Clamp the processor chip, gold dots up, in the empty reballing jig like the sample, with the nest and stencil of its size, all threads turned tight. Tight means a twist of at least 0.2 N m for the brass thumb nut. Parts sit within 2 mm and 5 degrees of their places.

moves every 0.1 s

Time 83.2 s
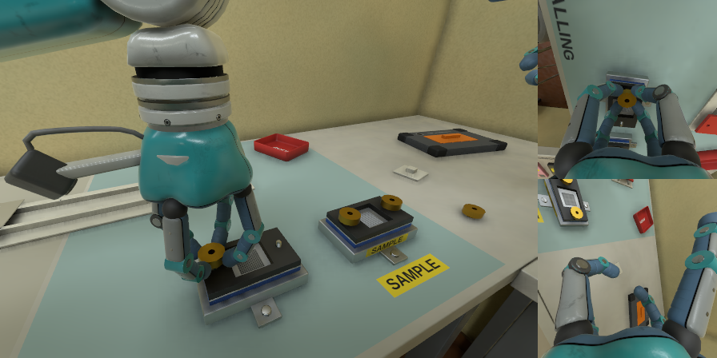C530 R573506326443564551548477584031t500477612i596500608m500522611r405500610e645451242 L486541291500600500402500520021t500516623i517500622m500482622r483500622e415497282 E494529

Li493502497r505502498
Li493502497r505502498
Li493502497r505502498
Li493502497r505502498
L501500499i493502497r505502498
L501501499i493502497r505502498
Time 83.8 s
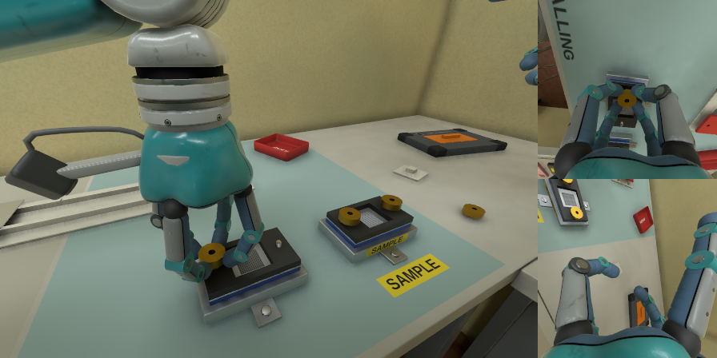C530 R573506326443564551548477584031t500477612i596500608m500522611r405500610e645451242 L486542291500600500402500520021t500516623i517500622m500482623r483500622e415497282 E494529

L500501499i493502497r505502498
L500501500i492503496r506500497
L500501500i492503496
L500499499i491503496m499509496r507500497
Lt500493497i490503496m499510496r507500497
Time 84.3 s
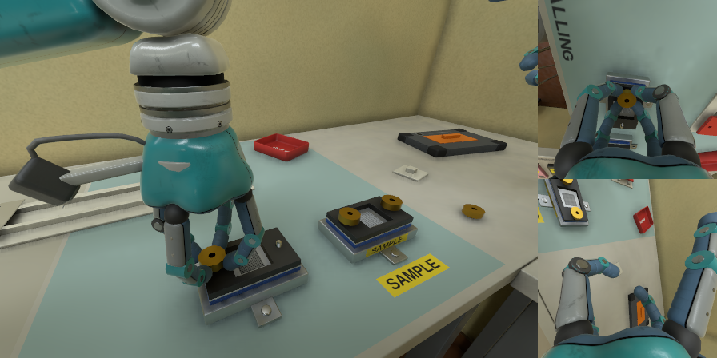C530 R573506326443564551548477584031t500477612i596500608m500522611r405500610e645451242 L486542290500600500402500520021t500516623i517500622m500482622r483500622e415498282 E494529

Li490503496
Li490503496
Li491503496
L500499500i491503496
Li491503496
L500499500500504500500t500489495i486503493m500514493r512500494
L500499500500510500500i485503492m500516492r514500493
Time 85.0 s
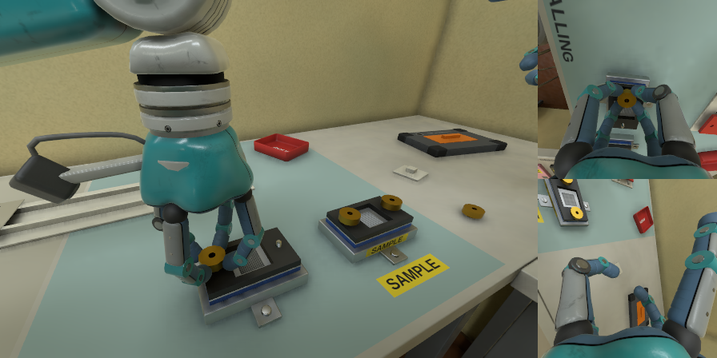C530 R573506326443564551548477584031t500477612i596500608m500522611r405500610e645451242 L486542290500600499403500524020t500516623i517500622m500483622r483500621e415498282 E494529

L500499500500520500500i485503492
L500499500500532500500i485503492
L500499500500543500500i485503492
L500499499500550500500i485503492
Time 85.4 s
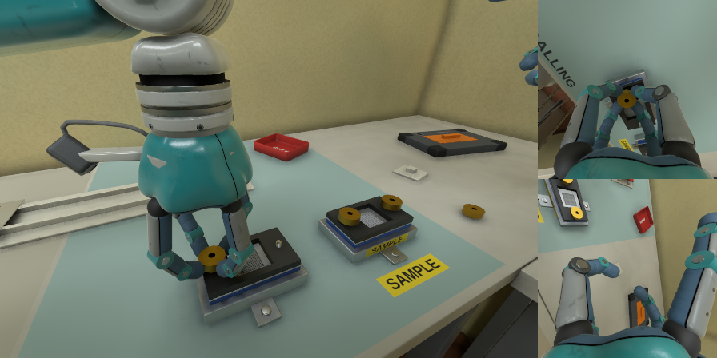C530 R573506326443564551548477584031t500477612i596500608m500522611r405500610e645451242 L486542290500600499422500563020t500516623i517500622m500483622r484500621e414494283 E494529

L500499499500554500500i485503492
L500499499500555499500i485503492
L500499499500555499500i485503492
L500499499500556500500i485503492
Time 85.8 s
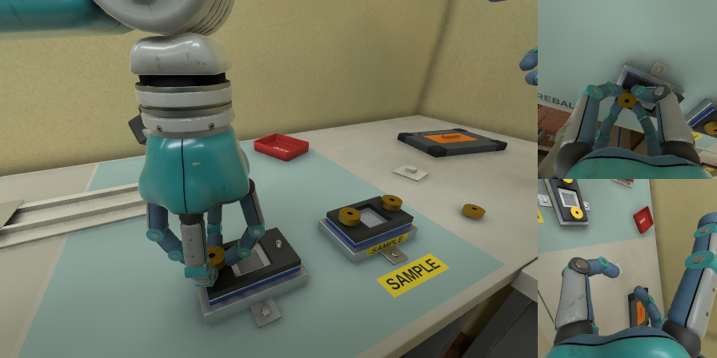C530 R573506326443564551548477584031t500477612i596500608m500522611r405500610e645451242 L486542290500600500503500600020t500516623i517500622m500483622r483500621e414490284 E494529

L500499500500556500500t500489494i486503492
L499499500500556500500i485503492
L499499499500556499500i485503492
L499499500500555500500t500487493i483503491m500518490r517501491
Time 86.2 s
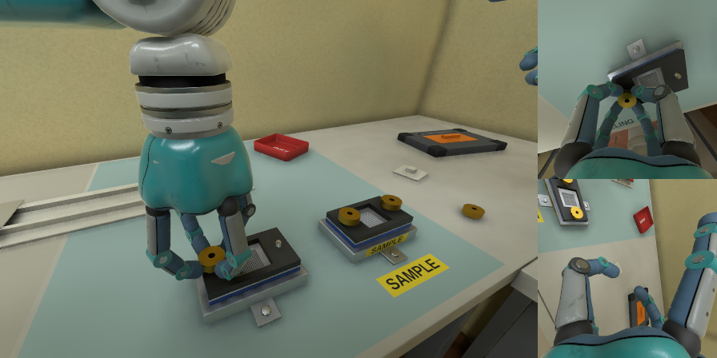C530 R573506326443564551548477584031t500477612i596500608m500522611r405500610e645451242 L486542290500600500576500565020t500516622i517500622m500483622r483500622e414485285 E494529

L499499500500555500500t500485492i481503489m500520489r519501489
L499499500500556500500t500484491i479503488m500522488r521501488
L499499500500556500500i479503488r520501488
L499499500500556500500i479503488r520501488
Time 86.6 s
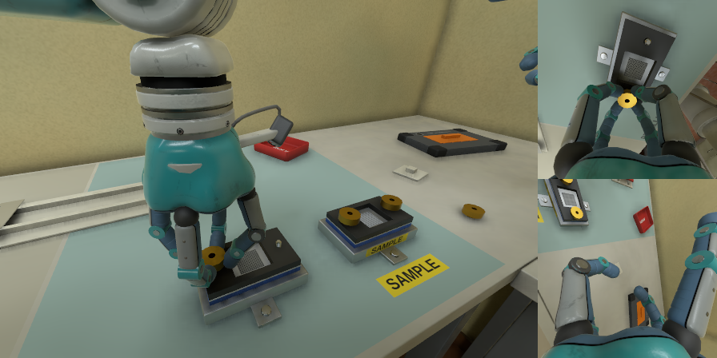C530 R573506326443564551548477584031t500477612i596500608m500522611r405500610e645451242 L486543290500600500599500486019t500516622i516500622m500483622r484500621e414482286 E494529

L499498500500555500500i480503488m500521488r520501488
L499499500500555499500i480503488r520501488
L499499500500556499500i480503488r520501488
L499498500500555500500i479503488r520501488
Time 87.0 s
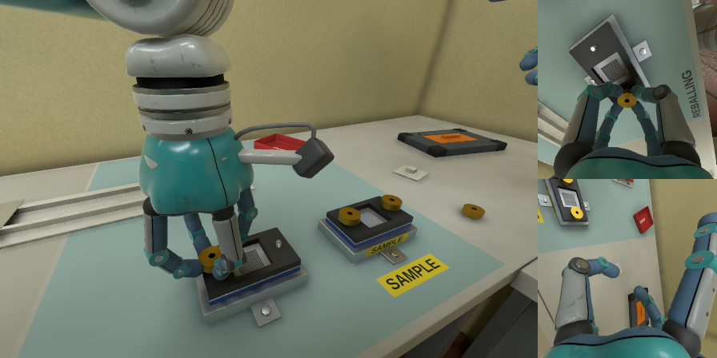C530 R573506326443564551548477584031t500477612i596500608m500522611r405500610e645451242 L486543290501600500565500424019t500516622i517500622m500483622r484500621e414479286 E494529

L499499501500555500500i479503488r520501488
L499499501500556500500i479503488r520501488
L499498500500556500500i479503488r520501488
L500499500500555500500i479504488r520501488
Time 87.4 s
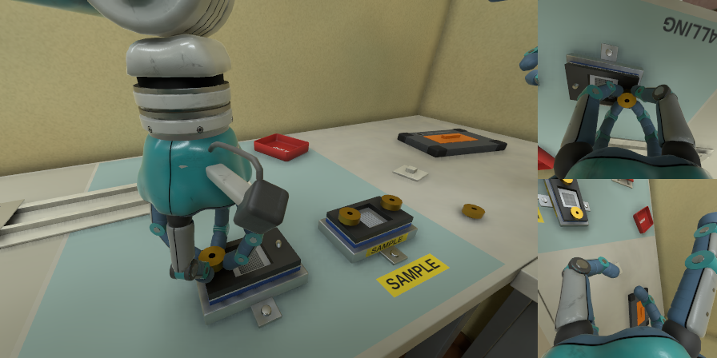C530 R573506326443564551548477584031t500477612i596500608m500522611r405500610e645451242 L486543290500600500477500403019t500516622i517500622m500483622r484500621e415476286 E494529

L500499501500555500500i479504488r520501488
L500498500500555500500i479504488r520501488
L500499500500556500500i479504488r520501488
L500499500500555500500i479504488r520501488
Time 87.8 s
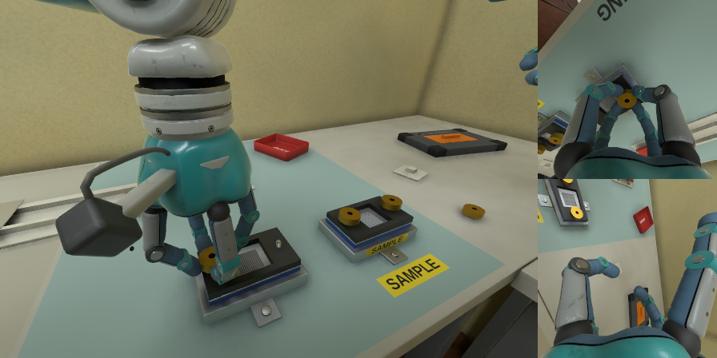C530 R573506326443564551548477584031t500477612i596500608m500522611r405500610e645451242 L486543290500600500413500451019t500516622i517500622m500483622r484500621e415474286 E494529

L500498500500539500500t500486492i482504490m500518490r517502490
L500499500500517500500t500485492i481504490m500519490r518502490
Lt500488494i485504493m500515493r514502493
Lt500487493i483504491m500517491r516502491
L500499500500500500500i483502491r516502491
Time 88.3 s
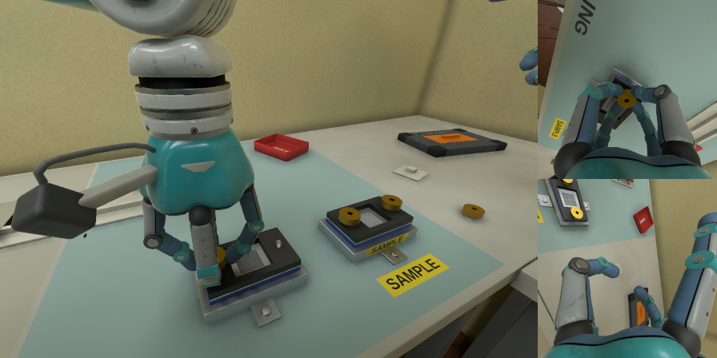C530 R573506326443564551548477584031t500477612i596500608m500522611r405500610e645451242 L486543290500600500403500475020t500516622i517500622m500483622r484500621e415473287 E494529

L500499500500499500500t500494497i492502496m500508496r508501496
L500499500500497500500t500501500i501500500m500499500r499500500
L500499500500483500500t500502500i502500500m500498500r498500500
L500499500500464500500t500503500i502500500m500497500r497500500
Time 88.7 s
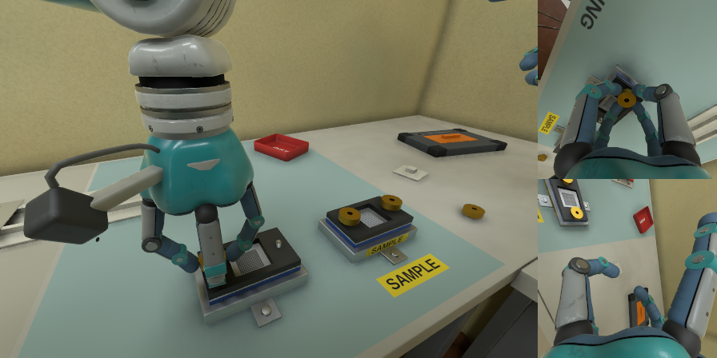C530 R573506326443564551548477584031t500477612i596500608m500522611r405500610e645451242 L486543291500600500410500457024t500518623i520500623m500481622r482500621e415473287 E494529

L500499499500452500500t500503500i503500500m500497500r497500500
L500498499500447500500
L500498499501446501500t500502500i501500500
L500498499501445501500t500502500i501500500m500498500r498500501
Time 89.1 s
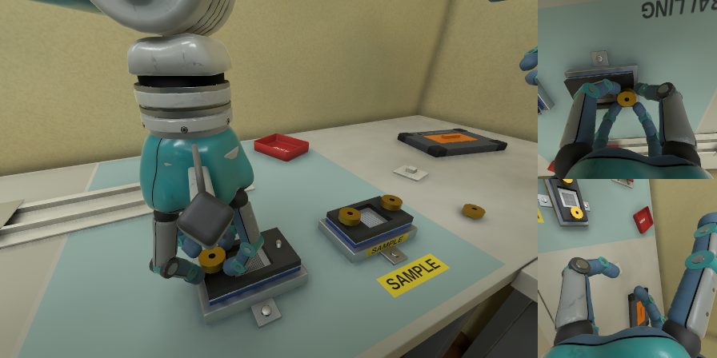C530 R573506326443564551548477584031t500477612i596500608m500522611r405500610e645451242 L486542291500600500458500409029t500521623i522500623m500478622r480500621e415475286 E494529

L500499499500445500500t500502500i501500500r498500501
L500499499500445500500t500502500i502500500r497500501
L500499500500445500500m500499501r498500501
L501498499500445500500i501500501
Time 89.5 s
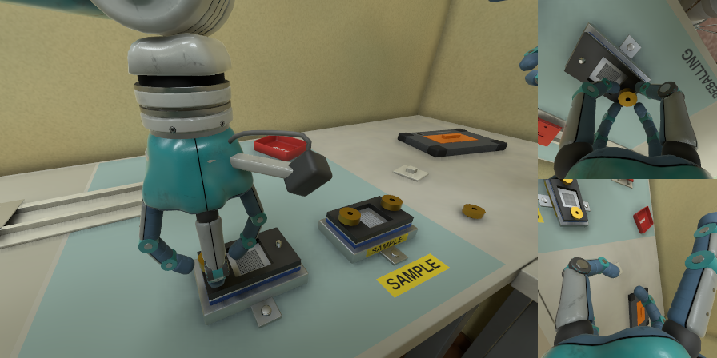C530 R573506326443564551548477584031t500477612i596500608m500522611r405500610e645451242 L486542291500600500547500412033t500523623i523500623m500477623r477500623e414478286 E494529

L500498499501444500500
L500499499501445501500
L500499499500445500500
L500498499500445500500
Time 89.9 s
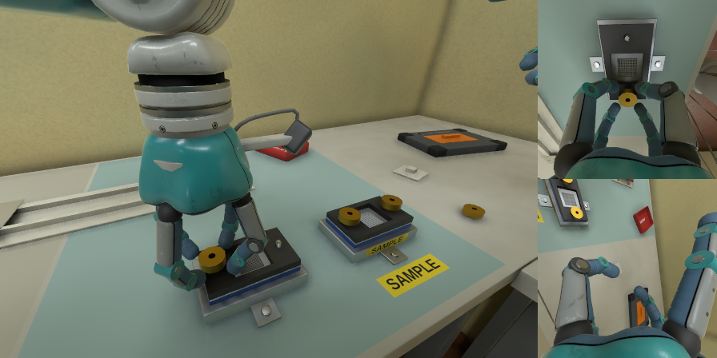C530 R573506326443564551548477584031t500477612i596500608m500522611r405500610e645451242 L486542290500600500597500476034t500523623i524500623m500476623r477500623e414480286 E494529

L500498500500445500500
L500499500500445500500
L500499499500445501500
L500499499500445501500
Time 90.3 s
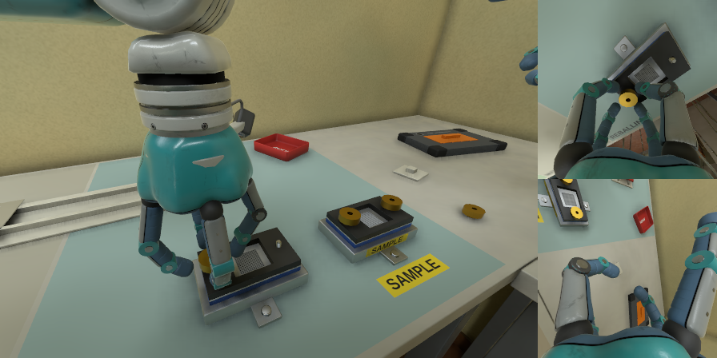C530 R573506326443564551548477584031t500477612i596500608m500522611r405500610e645451242 L486542290500600500583500555034t500523623i524500623m500476623r477500623e414484285 E494529

L500498500501445500500
L500498499501445500500
L500499499500445501500
L500498500500445501500
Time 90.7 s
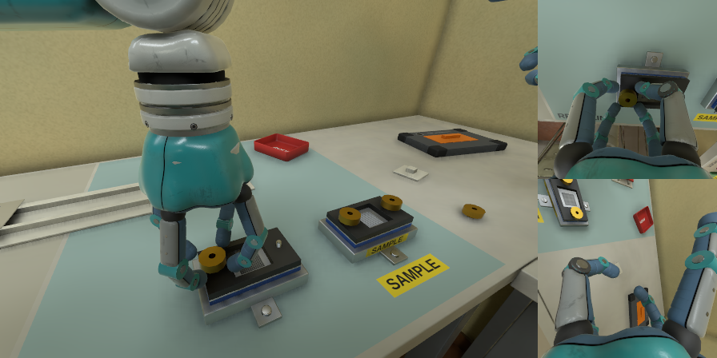C530 R573506326443564551548477584031t500477612i596500608m500522611r405500610e645451242 L486542290500600500526500597034t500523623i524500623m500476623r477500623e414487284 E494529

L501498499500445500500
L500499499500445500500
L500499499500445500500
L500499499500445501500
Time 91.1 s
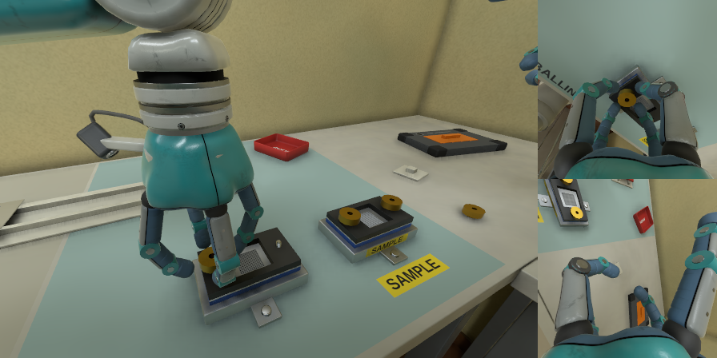C530 R573506326443564551548477584031t500477612i596500608m500522611r405500610e645451242 L486542290500600499438501578034t500523623i524500623m500476623r477500623e414491283 E494529

L500498499500446501500
L500499500501446500500
L500498500501461500500
L500499499500483500500
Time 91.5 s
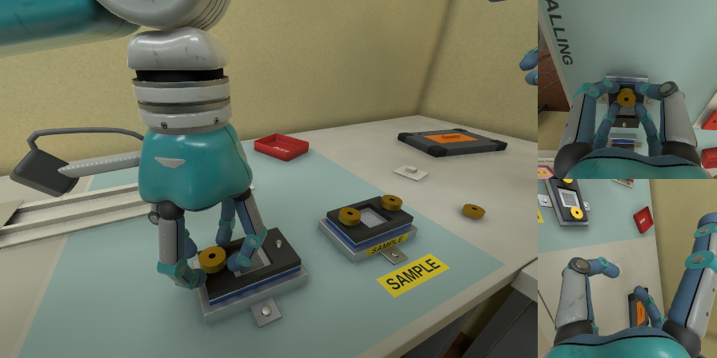C530 R573506326443564551548477584031t500477612i596500608m500522611r405500610e645451242 L486542290500600500403500525034t500523623i524500623m500476623r477500623e414496282 E494529

hold
hold
L500498499500502500500t500499500i497500499m500502499r501500500
L500498499500503500500t500496500i494500499m500506499r505500500
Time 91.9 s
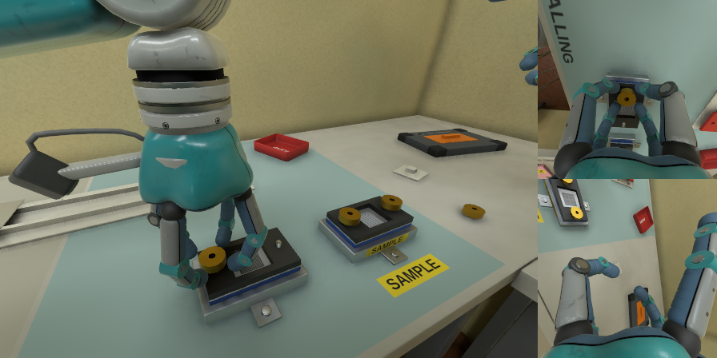C530 R573506326443564551548477584031t500477612i596500608m500522611r405500610e645451242 L486542290500600500403500525032t500523623i522500623m500477623r477500623e414496282 E494529

L500499500500505500500i494500500m500505500
L500499500500509500500t500496500m500504500r505500500
L500499499500522500500t500496500i499500500m500504500r504500500
L500499499500536500500t500497499i494500497m500505498r505500498
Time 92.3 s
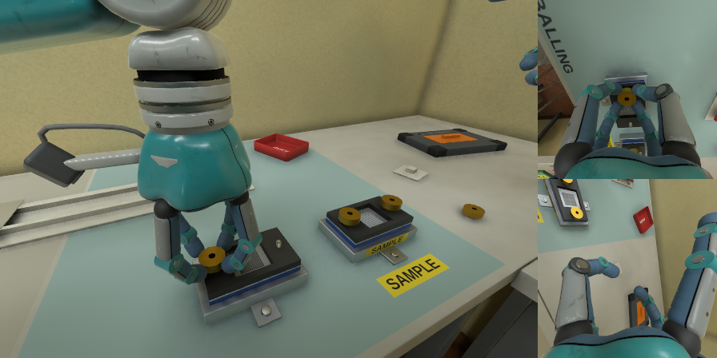C530 R573506326443564551548477584031t500477612i596500608m500522611r405500610e645451242 L486542290500600500409500542024t500519623i519500624m500481623r482500623e414495282 E494529

L500499499500547500500t500493496i486500493m500513494r512500494
L500499500500553500500t500490494i483500491m500516491r516500491
L499498500500555500500t500491495
L499498500500555500500i484500492m500515492
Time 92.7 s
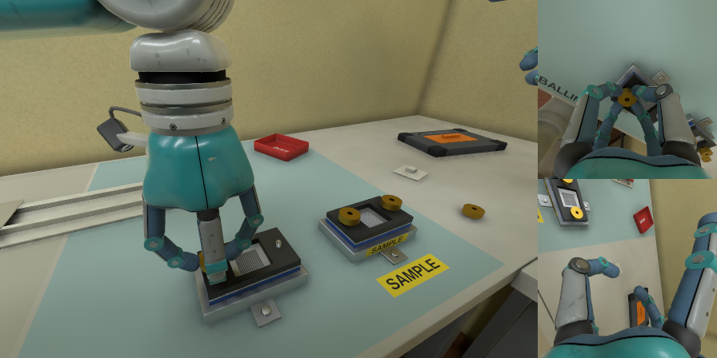C530 R573506326443564551548477584031t500477612i596500608m500522611r405500610e645451242 L486542290500600500473500596021t500517622i517500622m500483622r483500622e414490284 E494529

L499498500500556500500t500491495i483500491m500517491r516500491
L499498500500556500500t500489494i481500489m500519489r519500489
L499498500500555499500t500488494i479500488m500521488r521500488
L499498500500555499500
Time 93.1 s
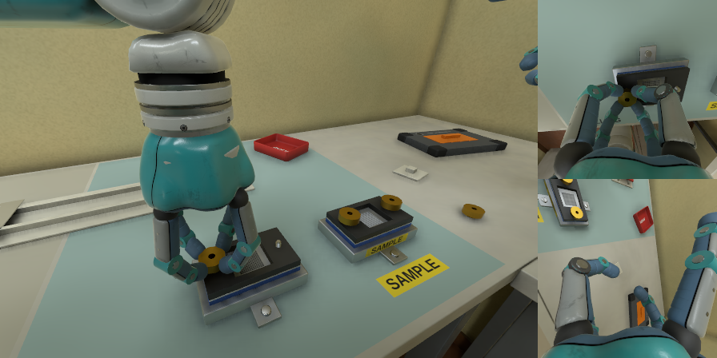C530 R573506326443564551548477584031t500477612i596500608m500522611r405500610e645451242 L486542290500600500553500585020t500517621i517500622m500483622r483500622e414486285 E494529

L499498500500555500500
L499498500500556500500t500487493
L499498500500555500500
L499498500500555500500
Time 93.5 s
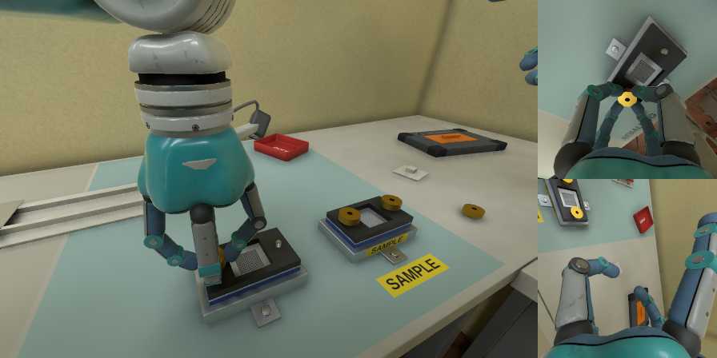C530 R573506326443564551548477584031t500477612i596500608m500522611r405500610e645451242 L486542290500600500596500528020t500517622i517500622m500483622r483500622e414482285 E494529

L499498500500555500500
L500498500500556499500
L500498500500556499500
L499498500500556500500
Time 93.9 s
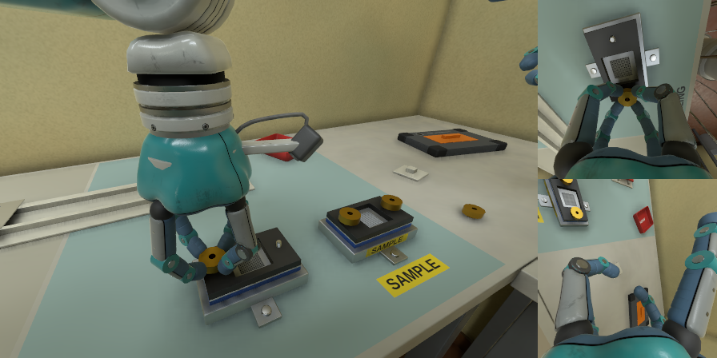C530 R573506326443564551548477584031t500477612i596500608m500522611r405500610e645451242 L486542290500600500579500439020t500517622i517500622m500484622r484500622e414479286 E494529

L500498500500556500500
L500498500500556500500
L499498500500555500500
L500498500500555500500
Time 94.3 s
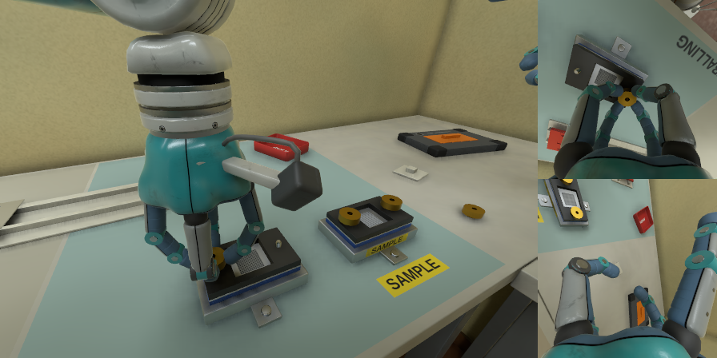C530 R573506326443564551548477584031t500477612i596500608m500522611r405500610e645451242 L486542290500600500508500400020t500517622i517500622m500484622r484500622e415477286 E494529

L500498500500555500500
L499498500499556499500
L500498500499556500500
L500498500500555500500
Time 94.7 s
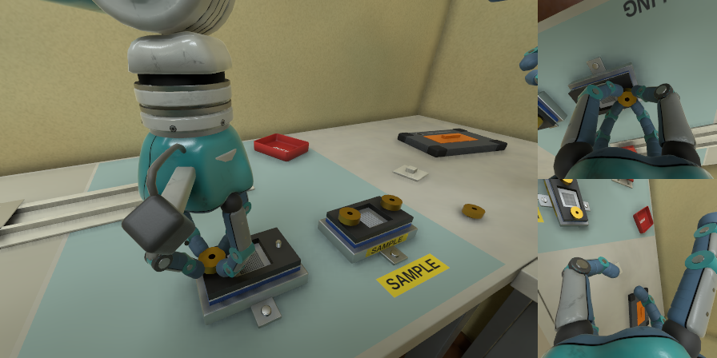C530 R573506326443564551548477584031t500477612i596500608m500522611r405500610e645451242 L486542290500600500432500427020t500517622i517500622m500484622r484500622e415475286 E494529

L500498500500556500500
L499498500500552500500
L499498500500532500500
L499498500500512500500
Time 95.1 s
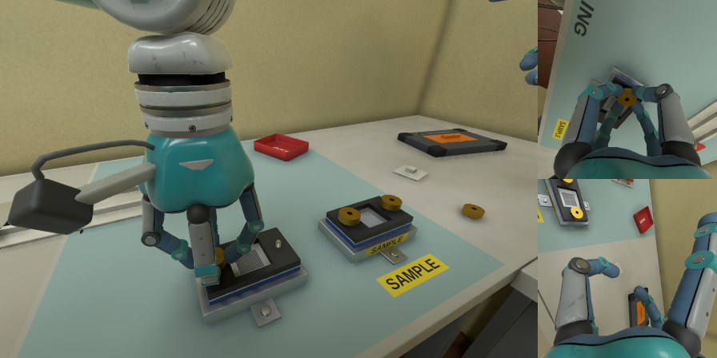C530 R573506326443564551548477584031t500477612i596500608m500522611r405500610e645451242 L486542290500600500403500477020t500517622i517500622m500483622r484500622e415473287 E494529

hold
hold
L499498500500497500500t500490495i484500492m499516491r516500491
L499498500500493500500t500497499i494500498m500506498r506500498
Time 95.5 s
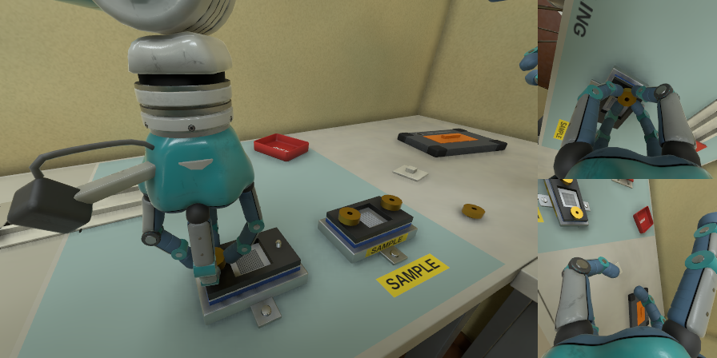C530 R573506326443564551548477584031t500477612i596500608m500522611r405500610e645451242 L486542290500600500403500477020t500517622i517500622m500483622r484500622e415473287 E494529

L499498500500477500500t500501500i501500500m500499500r499500500
L500498499500459500500t500502500i502500500m500498500r498500500
L500499499500448500500t500503500i502500500m500497500r497500500
L500499499500445501500
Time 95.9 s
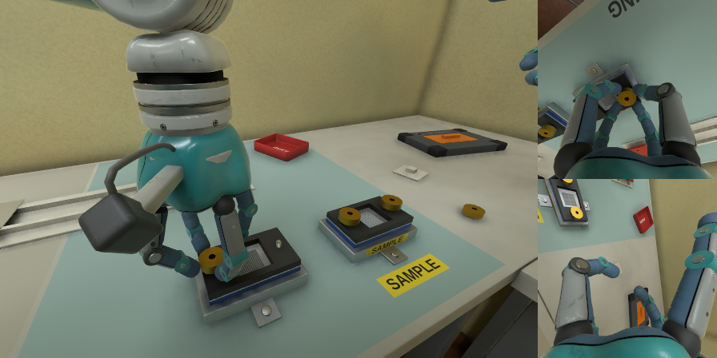C530 R573506326443564551548477584031t500477612i596500608m500522611r405500610e645451242 L486542290500600500433500425026t500520622i520500623m500480622r481500622e415474286 E494529

L500499499500445501500
L500499499501444500500t500500499
L500499499501444500500t500501500i502500500m500498500r497500500
L500499499500445500500t500502501m500498500
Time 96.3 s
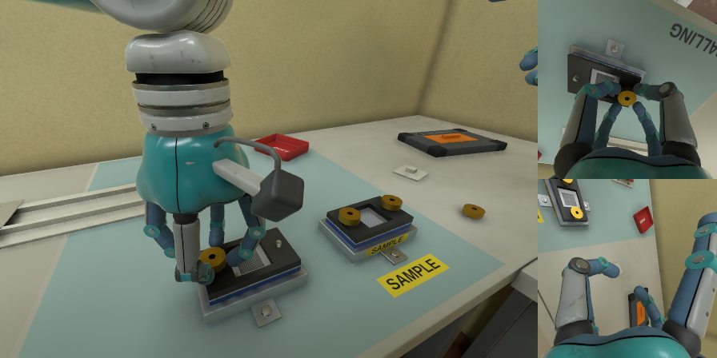C530 R573506326443564551548477584031t500477612i596500608m500522611r405500610e645451242 L486542290500600500501500400028t500521622i521500623m500479623r480500622e415476286 E494529

L500499499500445500500i503500500m500498500r497500500
L500498500500444500500t500502501i502500500r498500501
L500498500500444501500m500499501
L500499499500444501500
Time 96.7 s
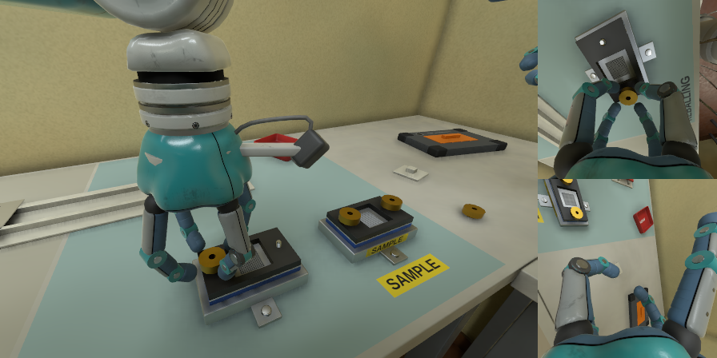C530 R573506326443564551548477584031t500477612i596500608m500522611r405500610e645451242 L486542291500600500581500442033t500523623i523500623m500477623r477500623e414479286 E494529

L501499499501445500500t500501500
L500499499501445500500
L500499499500444500500
L500499499500444500500
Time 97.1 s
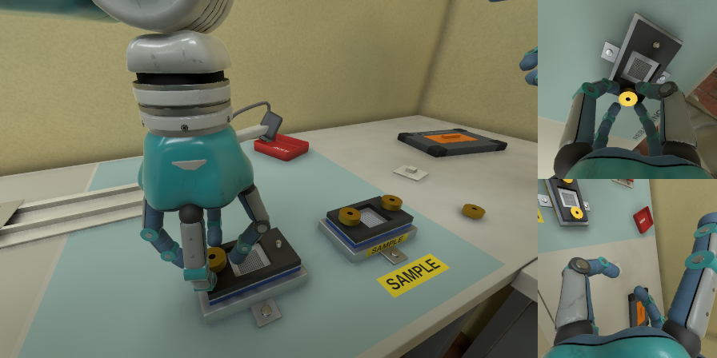C530 R573506326443564551548477584031t500477612i596500608m500522611r405500610e645451242 L486542290500600500598500521034t500524623i524500623m500477624r477500623e414482285 E494529

L500498500500445501500
L500499499500445501500
L500499499501445500500
L500499499501444500500
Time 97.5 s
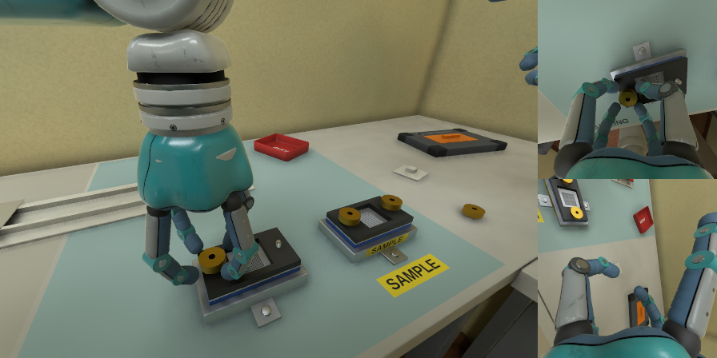C530 R573506326443564551548477584031t500477612i596500608m500522611r405500610e645451242 L486542290500600500559500581034t500524623i524500623m500477624r477500623e414485285 E494529

L500499500500444500500
L500498500500445500500
L500498499500445501500
L501499499500444501500
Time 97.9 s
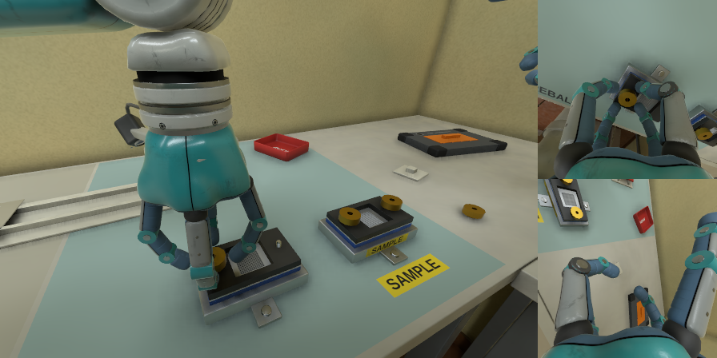C530 R573506326443564551548477584031t500477612i596500608m500522611r405500610e645451242 L486542290500600500480500598034t500524623i524500623m500477624r477500623e414489284 E494529

L501499500500444500500
L500499499500444500500
L500499499500445500500
L500499499500449501500
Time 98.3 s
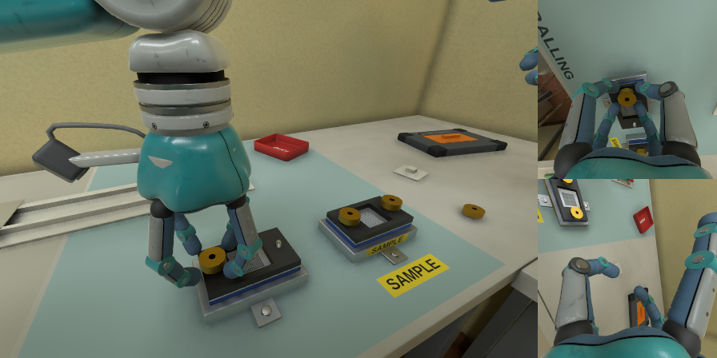C530 R573506326443564551548477584031t500477612i596500608m500522611r405500610e645451242 L486542290500600499414501551034t500524623i524500623m500477624r477500623e414494283 E494529

L500498500500468501500
L500499499500488500500
hold
hold
L500499500500501500500t500496500i496500500m500505500r505500500
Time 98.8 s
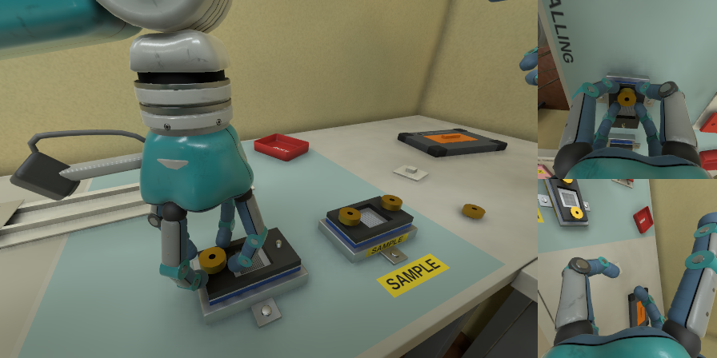C530 R573506326443564551548477584031t500477612i596500608m500522611r405500610e645451242 L486542290500600499403500524034t500524623i524500623m500477624r477500623e414496282 E494529

L500499500500503500500i495500500m500506500
L500498499500505500500t500496500i495500500m500506500r506500500
L500498499501509500500t500495500i495500500
L500499499501522500500t500498499i496500498m500505497r504500498
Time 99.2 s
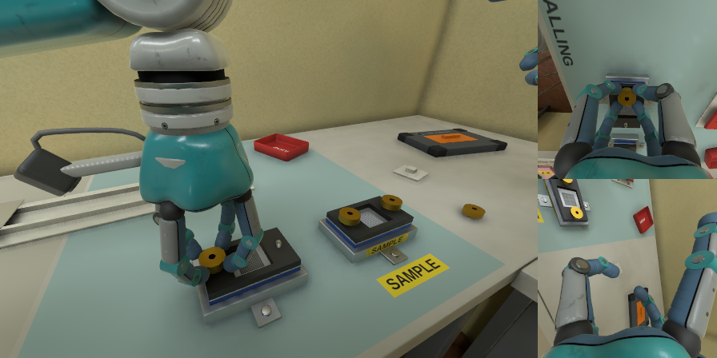C530 R573506326443564551548477584031t500477612i596500608m500522611r405500610e645451242 L486542290500600499404500529025t500519623i520500623m500481624r481500624e414495282 E494529

L500499499500536500500t500494497i488500494m500513493r511500494
L499499500499547500500t500488493i481500489m500521488r519500489
L499499500500553500500t500486492i479500488m500522487r521500487
L499498500500555500500m500522487r521500488
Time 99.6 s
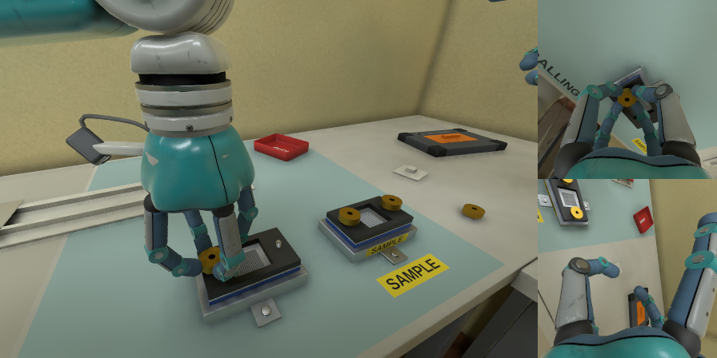C530 R573506326443564551548477584031t500477612i596500608m500522611r405500610e645451242 L486542290500600500445500583020t500517621i517500622m500483622r484500622e414491283 E494529

L499498500500555500500
L499498500500555500500
L499498500500555499500
L499498500500556499500r521500488
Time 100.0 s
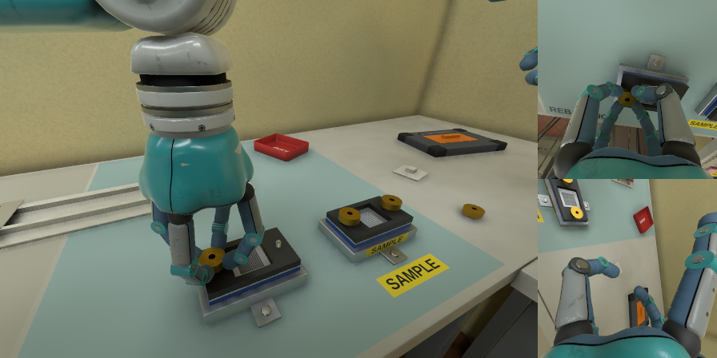C530 R573506326443564551548477584031t500477612i596500608m500522611r405500610e645451242 L486542290500600499524501597020t500516621i517500622m500483622r484500622e414487284 E494529

L499498500500556500500
L499498500500556500500
L499498500500555500500
L499498500500555499500
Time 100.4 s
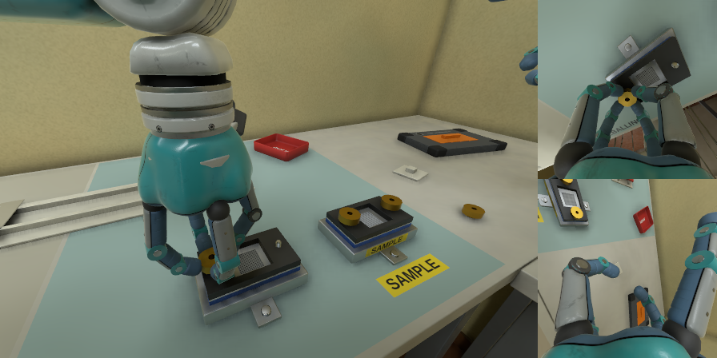C530 R573506326443564551548477584031t500477612i596500608m500522611r405500610e645451242 L486542290499600500588501547019t500517621i517500622m500484622r484500622e414483285 E494529

L499498500500556499500
L500498500500556500500
L500498500500555500500
L500498500500555499500
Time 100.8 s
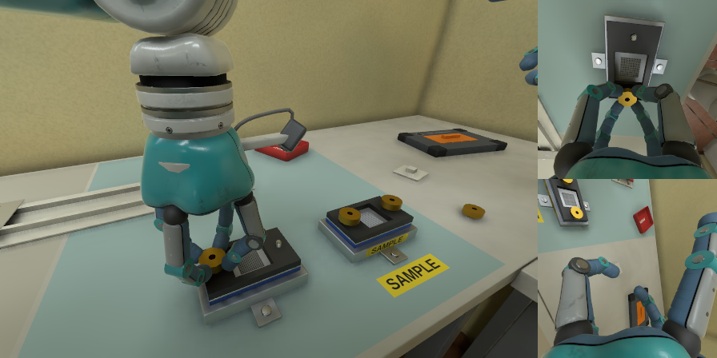C530 R573506326443564551548477584031t500477612i596500608m500522611r405500610e645451242 L486542290499600500594500467019t500517621i517500622m500484622r484500622e415480286 E494529

L500498500500556499500
L500498500500556500500
L500498500500555500500
L500498500500555500500
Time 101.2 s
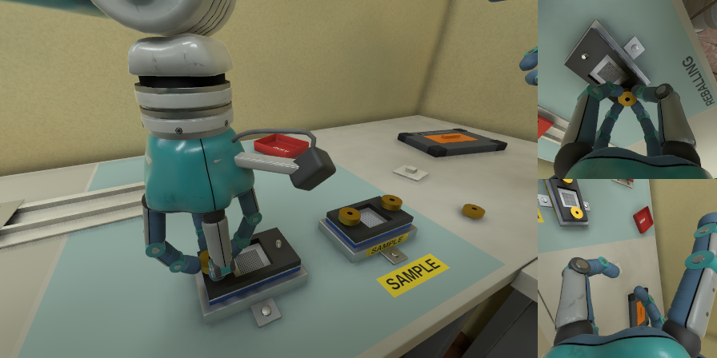C530 R573506326443564551548477584031t500477612i596500608m500522611r405500610e645451242 L486542290500600500548500412019t500517622i517500622m500484622r484500622e415477286 E494529

L500498500500556499500
L500498500500556499500
L500498500500556500500
L500498500500555500500
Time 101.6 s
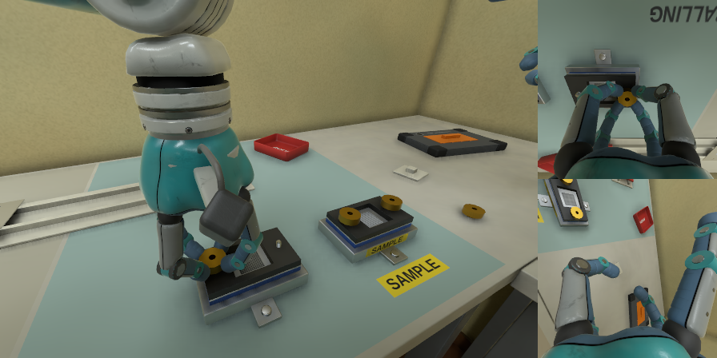C530 R573506326443564551548477584031t500477612i596500608m500522611r405500610e645451242 L486542290501600500467501406020t500517622i517500622m500484622r484500622e415475286 E494529

L500498500500556500500
L499498500500556500500
L499498500500552500500
L499498500500532500500
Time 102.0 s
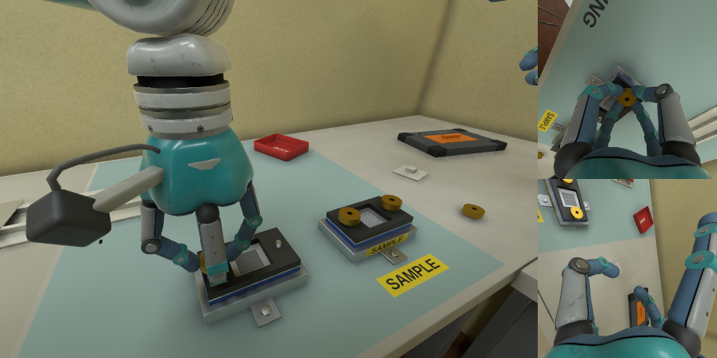C530 R573506326443564551548477584031t500477612i596500608m500522611r405500610e645451242 L486542290501600500408501461020t500517621i517500622m500484622r484500622e415473287 E494529

L499498499500511500500
hold
hold
L499498500500498501500t500493497i489500495m500511495r511500495
